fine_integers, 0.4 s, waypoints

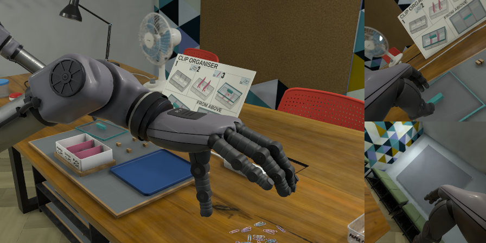R 691 -244 335, 47 -31 -82, 79 -27 55, 96, tips 15 -12 123, 26 105 124, 5 106 125, -16 106 122, -40 102 103. L 248 702 74, 0 0 -100, -61 -79 0, 35, tips 15 -22 124, 23 -71 125, 5 -72 126, -11 -40 66, -27 -37 59. Base. Camera 636 -648 589, -5 93 -37, 100 5 0
69138,-24373,33544,21193,14512,2974,9600,1503,-1204,12307,2592,10542,12444,500,10633,12532,-1610,10618,12174,-3972,10202,10319,24756,70202,7403,29692,-10165,12,3451,1504,-2214,12431,2267,-7146,12548,500,-7185,12552,-1131,-4014,6592,-2701,-3743,5920,0,0,0

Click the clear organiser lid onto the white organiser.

69103,-24423,33509,21196,14493,2941,9600,1499,-1201,12307,2591,10539,12445,500,10631,12533,-1610,10615,12175,-3972,10200,10320,24836,70254,7026,29724,-10136,6,2786,1504,-2623,12379,2281,-6889,12499,500,-6914,12503,-1132,-3964,6626,-2742,-3805,5945,38,-12,3
